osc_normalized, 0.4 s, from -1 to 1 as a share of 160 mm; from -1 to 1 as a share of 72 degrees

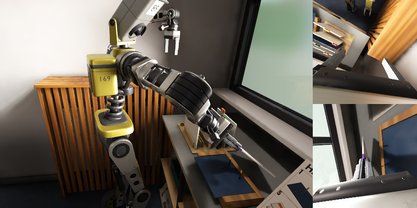R 364 -453 175, 67 -48 -56, -60 8 -79, 5. L 374 150 468, 0 0 -100, 0 100 0, 110. Base. Camera -180 -840 590, 39 83 -39, 91 -41 4

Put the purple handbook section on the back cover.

[-0.277, -0.069, -0.188, 0.014, -0.199, 0.115, 1.00, 0.000, 0.000, 0.000, 0.000, 0.000, 0.000, -1.00, 0.000, 0.000, 0.000]
